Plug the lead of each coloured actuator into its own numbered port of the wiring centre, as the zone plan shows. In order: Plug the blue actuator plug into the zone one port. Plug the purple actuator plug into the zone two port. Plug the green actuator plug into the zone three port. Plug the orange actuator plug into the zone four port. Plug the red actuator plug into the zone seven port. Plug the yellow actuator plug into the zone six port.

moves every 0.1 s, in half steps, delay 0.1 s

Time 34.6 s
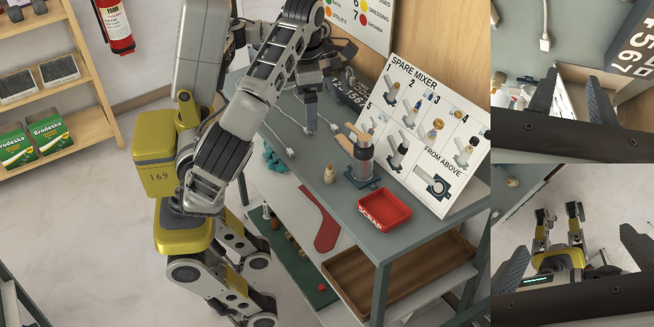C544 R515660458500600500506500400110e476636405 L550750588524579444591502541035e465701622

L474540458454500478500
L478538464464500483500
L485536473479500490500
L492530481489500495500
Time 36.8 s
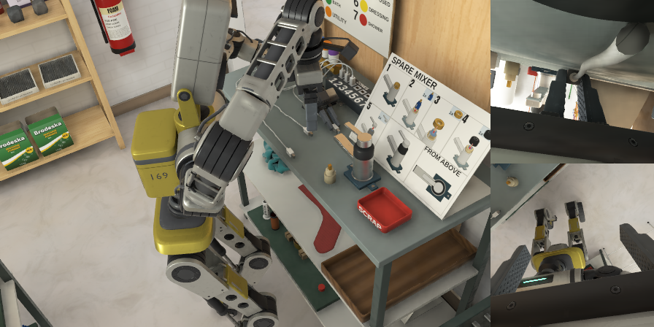C544 R515660458500600500506500400110e476635405 L544769572536547419591500541015e462708622

L512450517
L524432540
L536426561504502504500
L543436570523502512500
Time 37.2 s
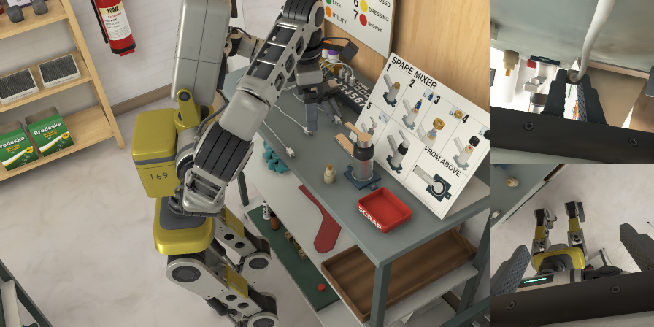C544 R515660458500600500506500400110e476635405 L547760576536547420591500541015e461706623

L541452566542500520500
L536468557553498525500
L531478549559496528500
L529484547561498528500
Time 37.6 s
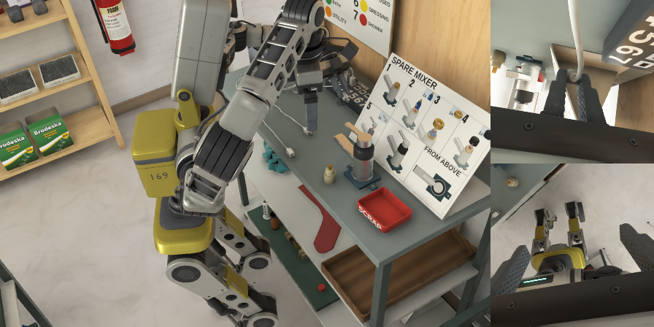C544 R515660458500600500506500400110e476635405 L555749590528570434591501541015e468702621

L527486548561498528500e571462469
L527490546563498530500e576458460
L526494544563498530500
L526498542563498528500
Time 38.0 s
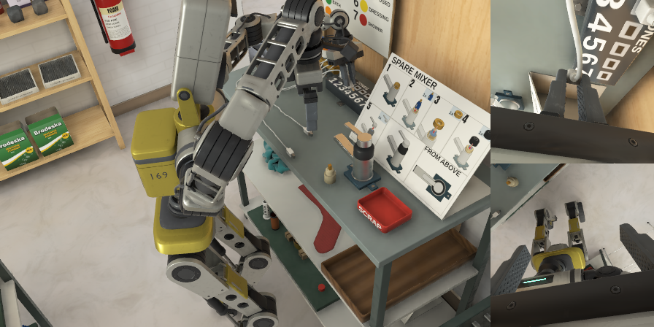C544 R515660458500600500506500400110e476635405 L561746601511595472590502543014e483694615

L524500540561500528500
L522504536559500528500
L521510532557500527500
L519520530549500523500
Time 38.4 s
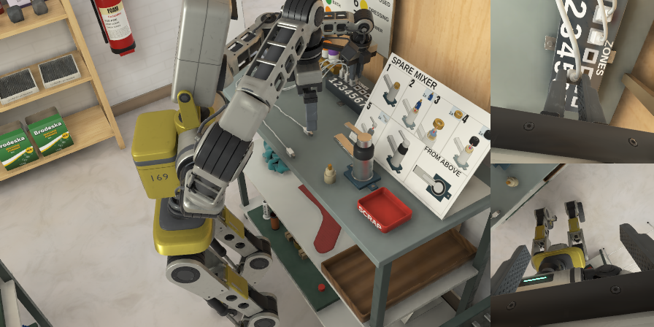C544 R515660458500600500506500400110e476636405 L566746609491598515589501545014e499690602

L517526528538500518500
L512532519521500510500
L507532509508502503500
L502522504
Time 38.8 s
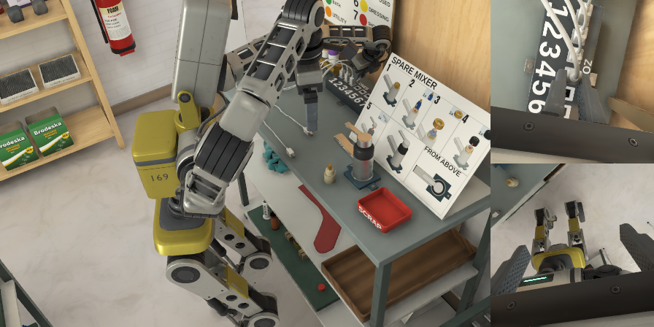C544 R515660458500600500506500400110e476636405 L570750615478589541588500547014e510693589

hold
hold
L500500500
hold
L498508500
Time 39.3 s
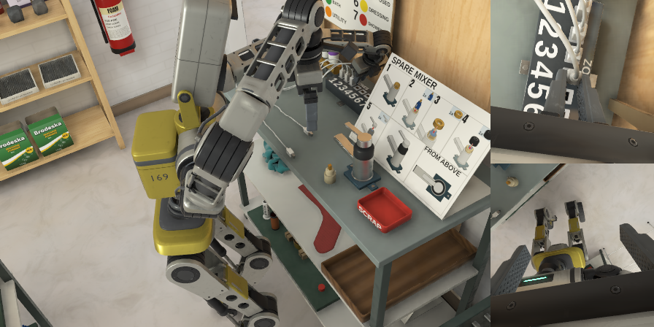C544 R515660458500600500506500400110e476636405 L570753615479588542589500546014e510695589

L498514500
L500518500
L500516500
L500514500
